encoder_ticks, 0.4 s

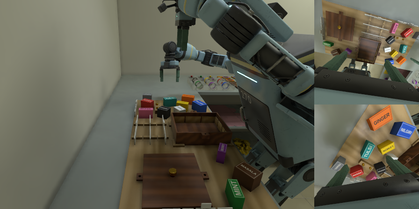R joints 86 79 -47 101 102 -101 -29, 427 -450 179, 0 25 -97, -79 59 16, 110. L joints 145 1 -75 66 115 -115 75, 431 -25 437, 0 0 -100, 0 -100 0, 110. Torso joints 435. Base. Camera 559 754 511, -4 -92 -39, -100 4 2
3021,2948,1511,3200,3205,902,1718,110,3701,2062,1199,2801,3358,734,2902,110,435,0,0,2048

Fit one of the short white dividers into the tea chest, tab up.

3160,2830,1342,3183,3122,900,1569,110,3701,2062,1200,2801,3359,734,2902,110,435,0,0,2048
